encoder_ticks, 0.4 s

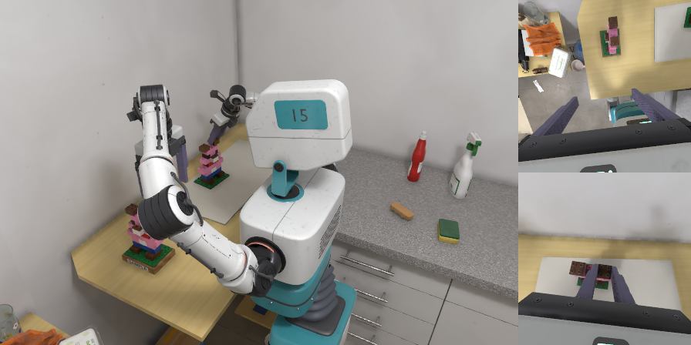R joints 112 66 -92 94 -97 83 36, 571 -408 193, 50 -7 -86, -13 -99 0, 30. L joints 161 30 -118 87 148 -109 51, 329 174 379, 0 0 -100, 0 -100 0, 128. Torso joints 342. Base. Camera -286 838 1004, 39 -74 -55, -89 -46 0
3328,2795,998,3115,941,2989,2452,30,3884,2395,711,3037,3729,811,2629,128,342,0,0,2048

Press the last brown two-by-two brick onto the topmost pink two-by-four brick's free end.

3333,2789,1004,3106,949,3004,2448,21,3883,2393,711,3033,3729,810,2628,128,341,0,0,2048
